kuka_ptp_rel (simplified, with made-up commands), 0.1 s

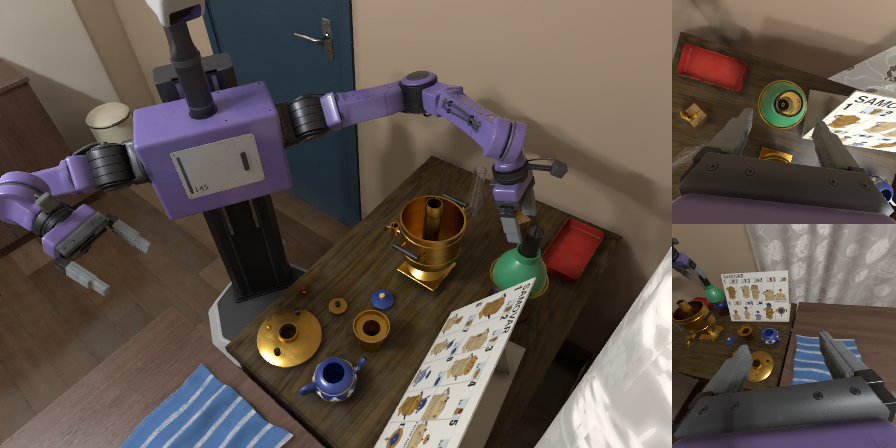R joints 133 88 78 132 -52 -59 -167, 452 -193 434, 59 64 -49, 75 -65 6, 94. L joints 137 82 54 85 -67 -101 -110, 518 596 292, 30 23 -93, 61 -79 0, 84. Torso joints 666. Base. Camera 1038 56 1024, -67 16 -73, 31 95 -7

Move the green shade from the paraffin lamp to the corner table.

R: PTP_REL {A1 -0.01, A2 -0.07, A3 -0.01, A4 -0.02, A5 -0.03, A6 0.02, A7 0.03}
L: PTP_REL {A1 -1.13, A2 -0.72, A3 -0.51, A4 -1.21, A5 -0.46, A6 2.13, A7 -1.23}
L: GRIP(78.0)
